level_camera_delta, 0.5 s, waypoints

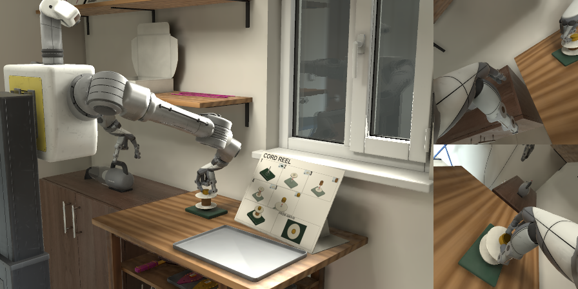R -46 585 1996, -2 100 2, -76 -2 65, 14, tips 16 30 122, 17 75 124, 7 47 80, -11 43 71. L -388 456 2086, -1 100 0, -61 0 -79, 104, tips 9 11 133, 26 -112 135, 7 -113 135, -11 -43 71. Base. Camera 673, 0 19 98, 100 1 0

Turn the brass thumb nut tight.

R502500499498558500486t500507498i501490496m500500495r500500495 L500500499t500500500i500500501m500501499r500500500 B500500500
